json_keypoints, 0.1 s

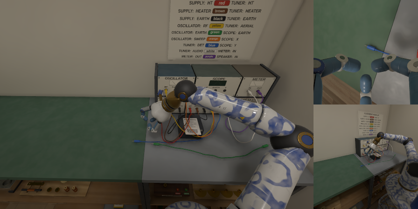R 474 200 155, 21 54 -82, -25 -78 -58, 19, tips 0 -17 133, 15 9 133, -15 9 132. Base. Head 1 39. Camera 26 153 621, 78 2 -63, 2 -100 0
{"arm": {"points": [448.8, 135.7, 253.1, 478.6, 215.4, 166.3, 468.9, 185.4, 144.0], "thumb": [0.0, -17.0, 132.7], "index": [15.0, 9.0, 132.6], "middle": [-15.0, 9.0, 132.4]}, "base": [0.0, 0.0, 0.000], "head": [0.020, 0.680]}

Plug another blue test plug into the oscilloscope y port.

{"arm": {"points": [453.1, 168.0, 216.2, 471.5, 250.7, 129.0, 465.3, 219.9, 107.0], "thumb": [0.0, -17.1, 133.1], "index": [14.8, 9.0, 132.6], "middle": [-15.2, 9.0, 132.6]}, "base": [0.1, 0.0, 0.000], "head": [0.020, 0.682]}
